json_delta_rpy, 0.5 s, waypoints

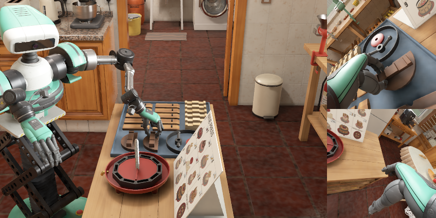R 515 -303 269, 0 0 -100, 100 0 0, 96, tips 15 -12 123, 21 106 124, 4 106 125, -13 107 122, -28 104 102. L 483 312 37, 0 0 -100, -83 -56 0, 19, tips 15 -31 123, 23 -65 125, 6 -64 124, -10 -40 64, -21 -39 58. Base. Camera 1516 -970 1030, -53 71 -46, 80 60 0

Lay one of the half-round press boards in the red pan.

{"right": {"position": {"x": -0.1, "y": 0.1, "z": 0.1}, "rotation": {"roll": -0.2, "pitch": -0.3, "yaw": 0.4}, "thumb": {"thumb_x": -0.1, "thumb_y": 0.1, "thumb_z": 0.0}, "index": {"index_x": 0.1, "index_y": -0.1, "index_z": 0.0}, "middle": {"middle_x": 0.0, "middle_y": -0.1, "middle_z": 0.0}, "ring": {"ring_x": 0.0, "ring_y": -0.1, "ring_z": 0.0}, "little": {"little_x": 0.0, "little_y": -0.1, "little_z": 0.1}}, "left": {"position": {"x": 0.6, "y": -13.1, "z": 35.3}, "rotation": {"roll": -0.4, "pitch": -0.5, "yaw": -0.3}, "grip": 0.04, "thumb": {"thumb_x": 3.0, "thumb_y": -29.0, "thumb_z": -12.0}, "index": {"index_x": -2.0, "index_y": 16.0, "index_z": -5.0}, "middle": {"middle_x": -1.0, "middle_y": 15.0, "middle_z": -6.0}, "ring": {"ring_x": 0.1, "ring_y": 0.1, "ring_z": -4.6}, "little": {"little_x": 0.3, "little_y": 0.0, "little_z": -3.4}}, "base": {"forward": 0.2, "left": -0.1, "turn_left": -0.1}}
